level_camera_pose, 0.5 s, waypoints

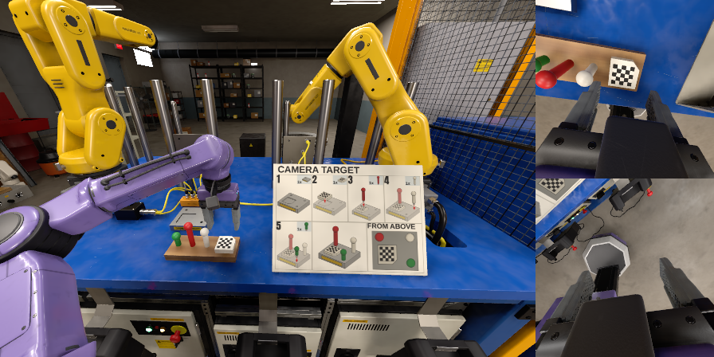R 405 157 139, 0 100 0, 91 0 -41, 94. L -126 340 401, 0 100 2, 100 0 -6, 66. Base. Camera 1353, 0 44 90, 100 0 0
R601539285500600500591500459094 L468585350500600502600500494066 B500500500

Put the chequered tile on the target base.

L468603351500600500600500496066
